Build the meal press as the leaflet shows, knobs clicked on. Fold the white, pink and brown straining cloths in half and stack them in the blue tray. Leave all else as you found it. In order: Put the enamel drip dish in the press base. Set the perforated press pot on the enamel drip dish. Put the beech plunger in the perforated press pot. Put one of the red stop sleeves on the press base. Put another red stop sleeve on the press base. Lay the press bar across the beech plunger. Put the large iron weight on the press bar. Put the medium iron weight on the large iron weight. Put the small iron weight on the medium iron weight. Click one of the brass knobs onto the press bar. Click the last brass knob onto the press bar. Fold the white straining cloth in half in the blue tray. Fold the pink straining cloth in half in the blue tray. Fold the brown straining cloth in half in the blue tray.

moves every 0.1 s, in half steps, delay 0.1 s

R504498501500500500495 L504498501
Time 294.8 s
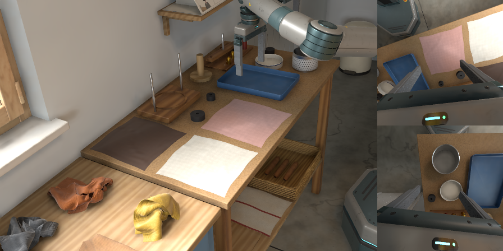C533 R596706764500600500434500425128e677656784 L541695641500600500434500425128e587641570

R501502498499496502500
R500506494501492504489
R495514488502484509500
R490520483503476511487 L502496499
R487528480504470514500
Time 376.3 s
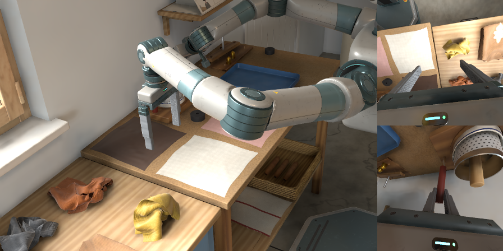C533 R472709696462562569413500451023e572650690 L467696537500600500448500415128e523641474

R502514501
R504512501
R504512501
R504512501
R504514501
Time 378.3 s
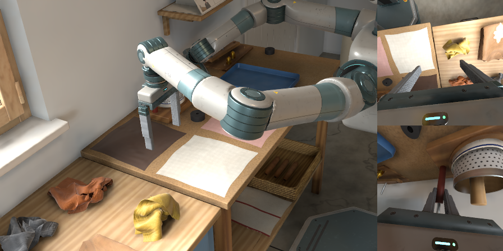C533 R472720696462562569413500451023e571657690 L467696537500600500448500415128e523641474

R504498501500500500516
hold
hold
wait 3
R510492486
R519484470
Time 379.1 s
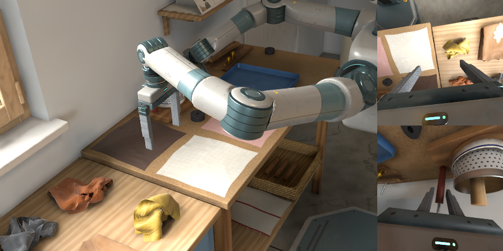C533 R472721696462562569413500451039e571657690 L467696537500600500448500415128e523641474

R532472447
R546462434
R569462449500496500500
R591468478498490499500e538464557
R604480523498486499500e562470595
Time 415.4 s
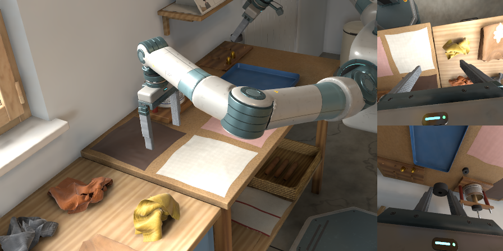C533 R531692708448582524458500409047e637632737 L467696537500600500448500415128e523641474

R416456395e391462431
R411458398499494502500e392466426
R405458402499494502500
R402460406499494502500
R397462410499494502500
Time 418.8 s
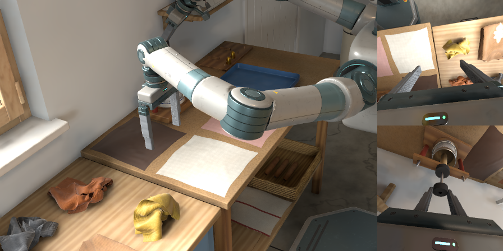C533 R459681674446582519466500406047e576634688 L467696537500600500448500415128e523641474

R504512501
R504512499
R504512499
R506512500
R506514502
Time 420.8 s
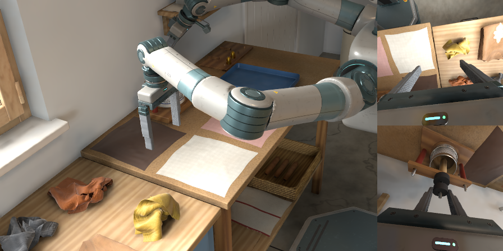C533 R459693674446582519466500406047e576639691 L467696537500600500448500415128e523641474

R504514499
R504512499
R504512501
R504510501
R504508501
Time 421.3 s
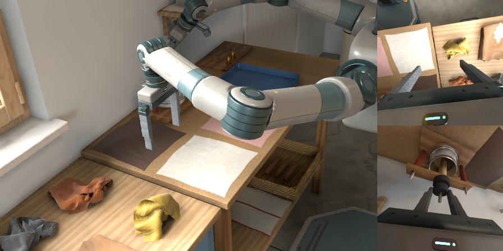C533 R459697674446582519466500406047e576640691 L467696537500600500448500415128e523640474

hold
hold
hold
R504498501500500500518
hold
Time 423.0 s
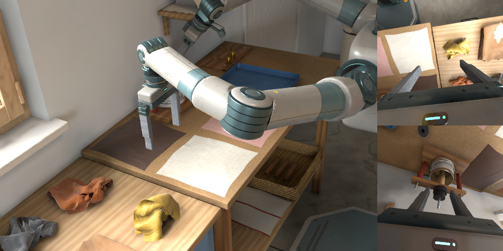C533 R474696669446582520466500406065e584634701 L467696537500600500448500415128e523640474

R603574525501506498500
R591590538501506498500
R581600544499506498500
R576604547498506499500
R567608548500506500500e526554547
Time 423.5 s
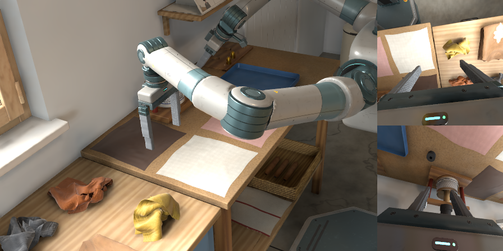C533 R494709673446581522463500407065e593636713 L467696537500600500448500415128e523640474

R555612547500506500500
R534614541
R515614534
R503606526
R499592516
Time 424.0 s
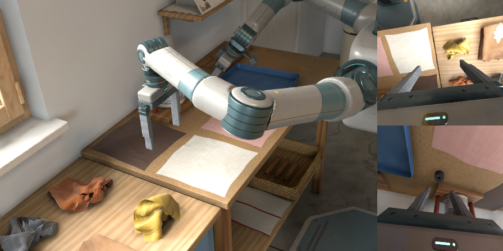C533 R503731681447582523460500408065e597648721 L467696537500600500448500415128e523641474

R500572508
R501554502
R501532502
hold
hold
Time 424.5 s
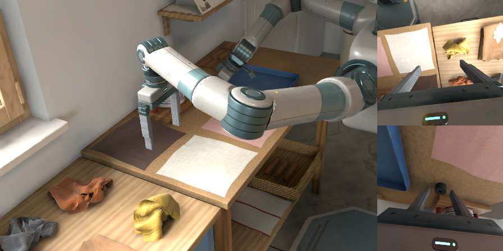C533 R502746683447582524460500409065e595658722 L467696537500600500448500415128e523641474

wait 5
R502498499
hold
hold
R502498501500500500460
R502498501500500500460
R502498501500500500460
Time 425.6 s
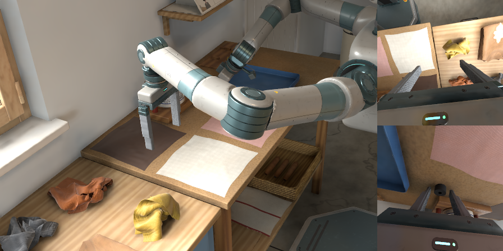C533 R502746683447582523460500409045e595659722 L467696537500600500448500415128e523641474

R502498501500500500463
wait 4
R501484496
R500466492
R501438484e497456489
R500414479
R499394473
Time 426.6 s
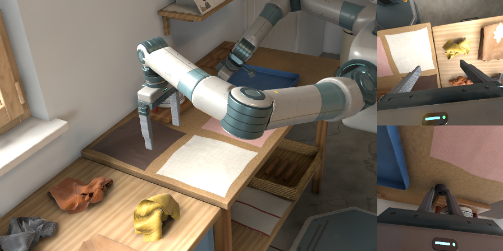C533 R502743682447582523460500409037e595656721 L467696537500600500448500415128e523641474

R498380470
R493374467
R489372466
R481372463500498500500
R475374464
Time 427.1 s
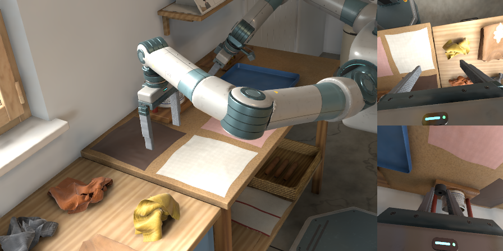C533 R501721676447582523460500408037e595642717 L467696537500600500448500415128e523641474

R467376462500496500500
R461378462500496500500e485442452
R453380462499494502500e481446449
R446382462499494502500
R438388468499494502500
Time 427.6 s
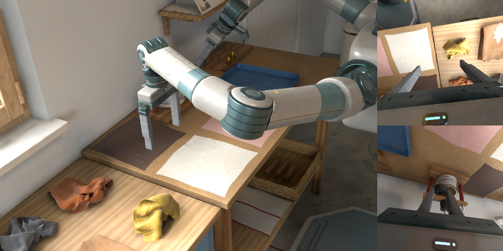C533 R494697669447582522462500408037e593629709 L467696537500600500448500415128e523641474

R429396473499494502500
R413412490
R400430507501496502500
R396456529
R397478541501498502500
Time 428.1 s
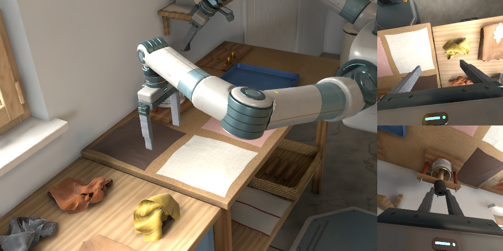C533 R478679665447582520465500406037e587624697 L467696537500600500448500415128e523641474

R408496545
R423508543
R450516529
R472524517
R489520509
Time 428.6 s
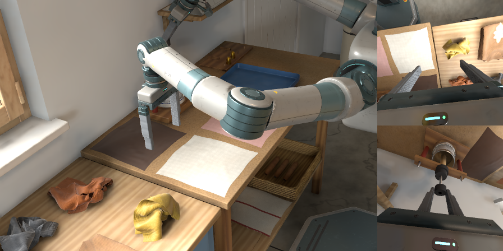C533 R461677672446582519466500406037e577631688 L467696537500600500448500415128e523641474

hold
hold
hold
hold
hold
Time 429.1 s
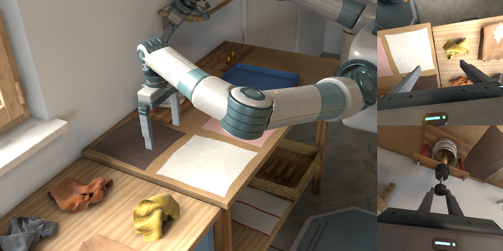C533 R459680673446582520466500406037e576633687 L467696537500600500448500415128e523641474

R506500500
R506504500
R508508500
R506510500
R506512500
R504512501
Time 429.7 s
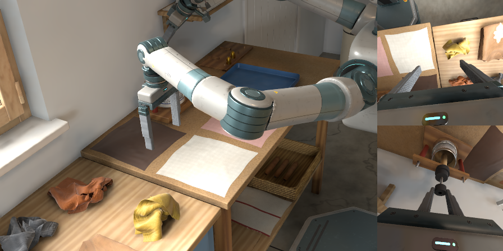C533 R459682673446582520466500406037e576634688 L467696537500600500448500415128e523641474

R504512501
R504512501
R506512502
R506512502
R504512501
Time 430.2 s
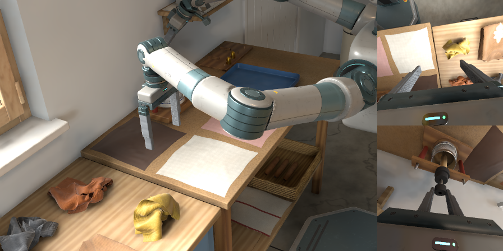C533 R459685673446582520466500406037e576635689 L467696537500600500448500415128e523641474

R504514499
R504514499
R504514499
R504512501
R504512501
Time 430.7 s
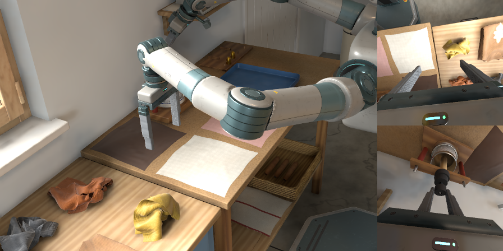C533 R459688673446582520466500406037e576636690 L467696537500600500448500415128e523641474

R504512501
R504512501
R504512499
R504512499
R504512499
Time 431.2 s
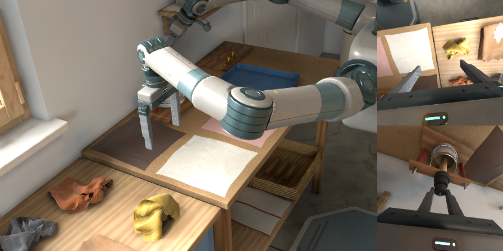C533 R459691673446582520466500406037e576638690 L467696537500600500448500415128e523641474

R504508501
R504504501
hold
hold
R504500501500500500518
hold
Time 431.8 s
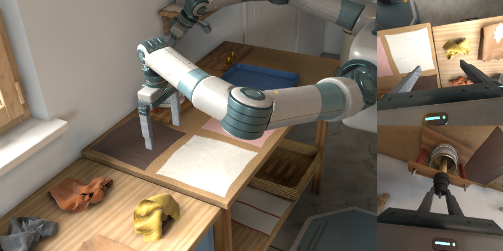C533 R459693673446582520466500406037e576638691 L467696537500600500448500415128e523641474

hold
hold
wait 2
R518496495
R537492488
R566488479
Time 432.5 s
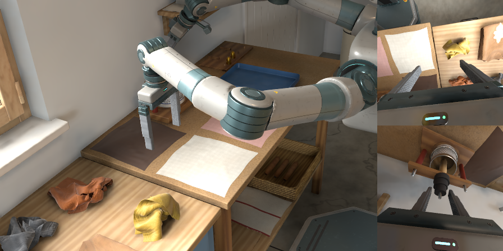C533 R460693673446582520466500406055e576638691 L467696537500600500448500415128e523641474

R589484471
R611484467e553452548
R627488472500500500497
R630500496500498500500
R628518524500496500500
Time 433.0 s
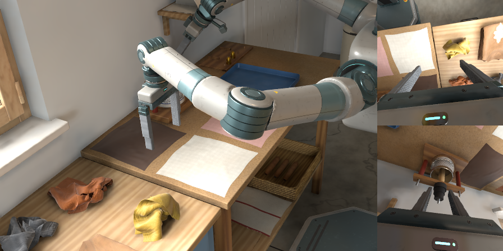C533 R476691668445581520466500406052e585631700 L467696537500600500448500415128e523641474

R619534557500494500500
R609544579499494502496
R601548591499494502500
R595552596499494502500
R590550601499494502500e599538589
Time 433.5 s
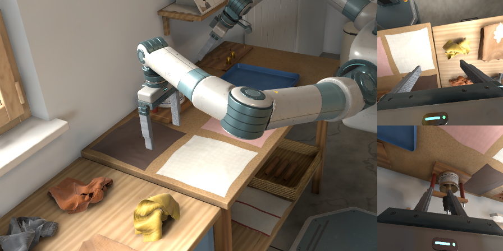C533 R498697677443580519469500405048e602630718 L467696537500600500448500415128e523641474

R585550603499494502496e602540581
R577550609501494502500e603544575
R571550614501494502500e605548569
R562548619501494502500e603550563
R556546624499494502500e601548554
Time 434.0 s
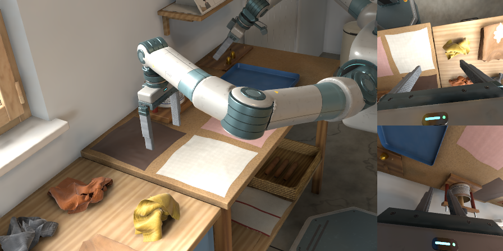C533 R514707698441579517473500404044e623638734 L467696537500600500448500415128e523641474

R551544627499494502500
R549544628499494502497
R546542630501496502500
R546542630501496502500
R546544630501496502500e577538522
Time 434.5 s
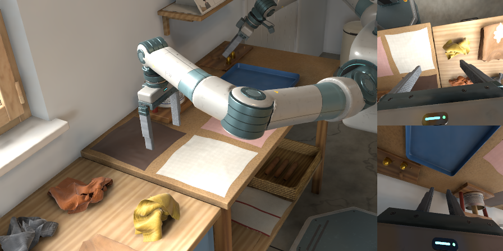C533 R523716722439578514477500403041e643648744 L467696537500600500448500415128e523641474

R544542629501494502500
R544542629
R543546627501494502500
R529552618
R510560605501496502500
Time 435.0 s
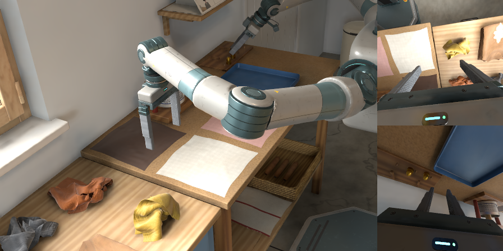C533 R532725747438577512481500402041e657655747 L467695537500600500448500415128e523641474

R485564575
R468564547
R462554523e443522496
R466540509
R480524505
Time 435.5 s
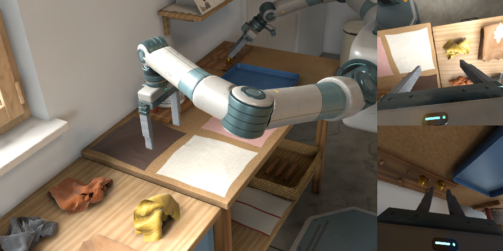C533 R529737761437577511483500401041e654662748 L467696537500600500448500415128e523641474

R489510501
R498504501
hold
hold
hold
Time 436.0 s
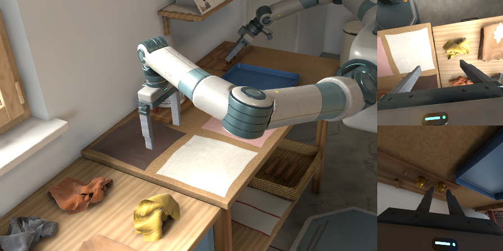C533 R527740762437577511483500402041e651663748 L467695537500600500448500415128e523641474

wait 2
R502502499
R502508499
R502514499
R501518498
R501516498
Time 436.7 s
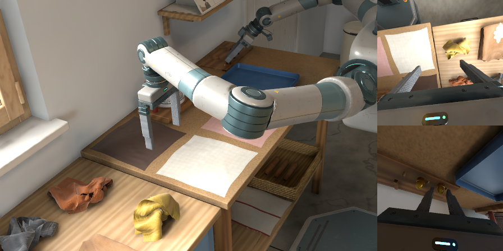C533 R527742762437577511483500402041e650663748 L467696537500600500448500415128e523641474

R501514498
hold
hold
hold
hold
R502498499500500500460
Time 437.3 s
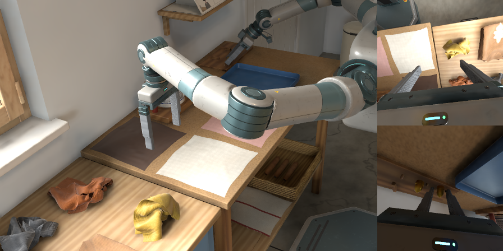C533 R526744762437577511483500402041e650665748 L467696537500600500448500415128e523641474

hold
hold
R502498501
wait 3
R505482497
R507464496
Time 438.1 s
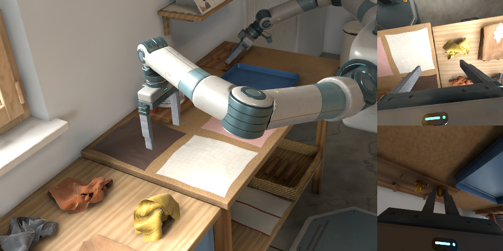C533 R526744762437577511483500402024e650665748 L467696537500600500448500415128e523641474

R509434490
R511414482
R506406456e511454497
R499408429e504450495
R492418404
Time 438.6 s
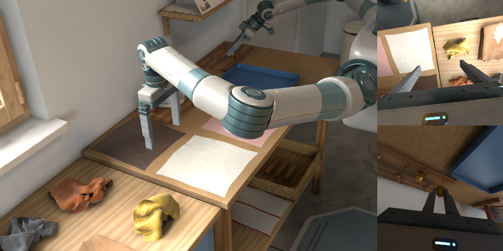C533 R528731758437577511482500402024e653660748 L467695537500600500448500415128e523641474

R486428390
R483436383
R483438379
R481438378e455456483
R483440379
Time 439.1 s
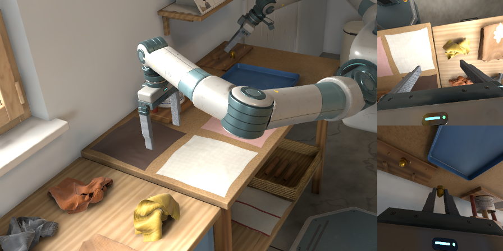C533 R524718737437577512482500402024e650651746 L467696537500600500448500415128e523641474

R481440378
R481440378
R479442377
R474444378e427450465
R466448380
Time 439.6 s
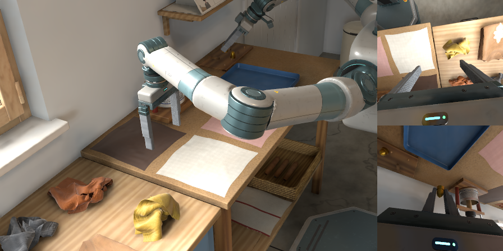C533 R520706713437577512482500402024e640643742 L467696537500600500448500415128e523641474

R457450382
R446458383500502500500
R439462387
R429468390e391466429
R422472395499502502500e391472423
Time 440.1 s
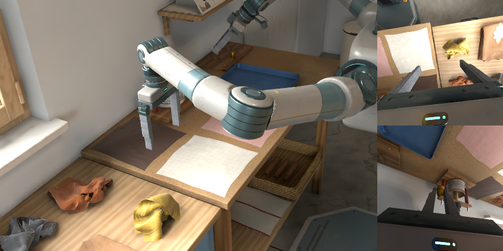C533 R509698690437577512481501402024e623634733 L467696537500600500448500415128e523641474

R417476397499504502500e393476417
R416478399
R414478401499504502500
R414478401
R414478401499504502500
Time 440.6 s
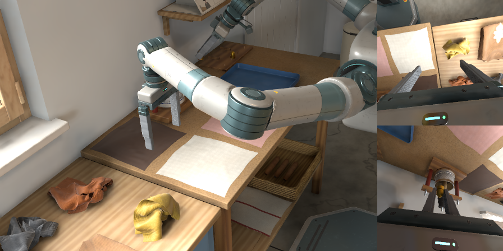C533 R493694671437577513479500402024e602629717 L467696537500600500448500415128e523641474

R414478401499504502500
R410480406
R404480412499504502500
R393484432
R384488456
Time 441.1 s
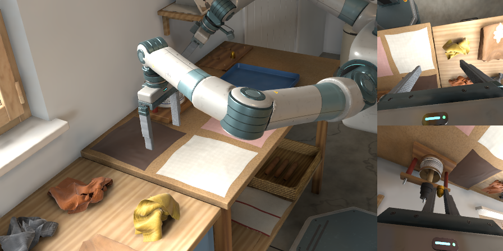C533 R474690652438577515477500403024e584629697 L467696537500600500448500415128e523641474

R380494484
R383498508
R396502520
R414508525
R442518521
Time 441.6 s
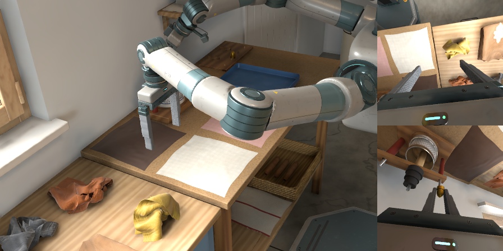C533 R451690650438577515476500403024e571637679 L467696537500600500448500415128e523641474

R469524514
R489520509
hold
R503504503
hold
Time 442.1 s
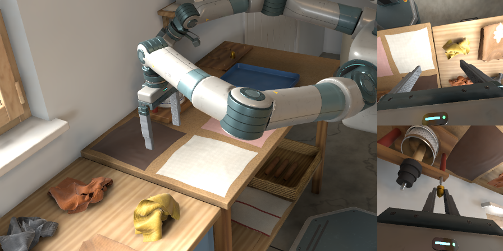C533 R445694652437577515476500403024e567643674 L467696537500600500448500415128e523641474

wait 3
R504496501
R506498502
R508500500
R508502500
R508502500
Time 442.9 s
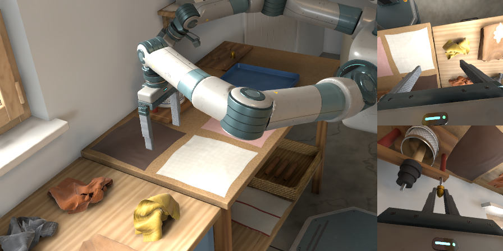C533 R445694652437577515476500403024e567643674 L467696537500600500448500415128e523641474

R506504502
R504504501
R504506501
R504504501
R504504501
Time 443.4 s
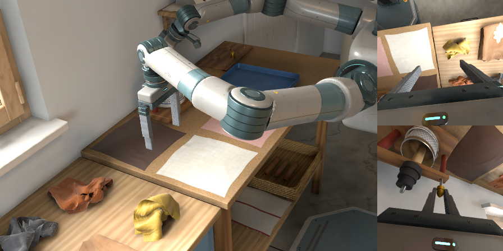C533 R446696652437577515476500403024e567643675 L467696537500600500448500415128e523641474

R504504501
R504504501
R504504501
R504504501
R504506501
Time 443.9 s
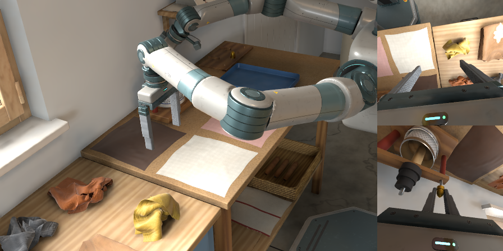C533 R446697652437577515476500403024e567644675 L467696537500600500448500415128e523641474

R504506501
R504504501
R504504501
R504504499
R504506499
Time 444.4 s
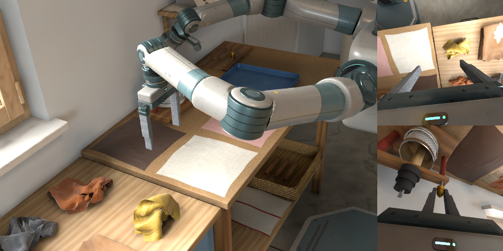C533 R446699652437577515476500403024e567645676 L467696537500600500448500415128e523641474

R504506501
R504508501
R504510501501500498500
R504498501
hold
hold
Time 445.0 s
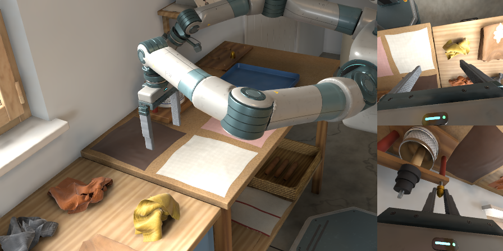C533 R446699652437576515476500403024e567645676 L467696537500600500448500415128e523641474

R504498501500500500500
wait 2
R504500501
hold
R502502501
hold
R502504501
